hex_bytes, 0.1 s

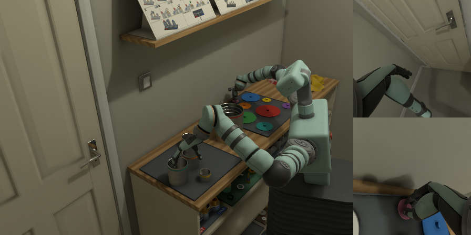R 333 1140 2171, 0 100 0, -9 0 100, 8, tips 12 27 104, 20 46 106, 6 49 105. L -9 803 1057, 0 100 0, 95 0 31, 81, tips 13 10 103, 18 -89 104, 3 -90 105. Base. Camera 1168, -3 50 86, 100 6 0

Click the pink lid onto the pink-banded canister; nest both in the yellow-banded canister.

8068007C0800800800FFF800800800800800800800800800800800800800800800000800800800800800800800800800800800800
